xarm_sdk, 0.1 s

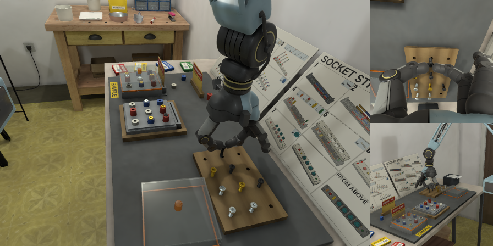R 645 173 71, 4 1 -100, 100 9 4, 6, tips 0 -17 158, 30 104 172, 0 12 161, -30 105 171. Camera 434 -233 483, 19 77 -61, 98 -18 7
arm.set_servo_cartesian([645.0, 173.3, 71.3, 177.7, -0.4, 94.9])
arm.set_gripper_position(33)
arm.move_thumb(0.0, -17.3, 157.7)
arm.move_index(30.3, 104.1, 171.6)
arm.move_middle(0.0, 12.0, 160.6)
arm.move_ring(-30.3, 105.0, 171.4)

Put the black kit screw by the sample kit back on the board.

arm.set_servo_cartesian([645.2, 173.3, 67.8, 177.6, -0.4, 94.9])
arm.set_gripper_position(0)
arm.move_thumb(0.0, -13.6, 156.0)
arm.move_index(30.3, 100.9, 173.4)
arm.move_middle(0.0, 6.8, 158.2)
arm.move_ring(-30.3, 101.7, 173.0)
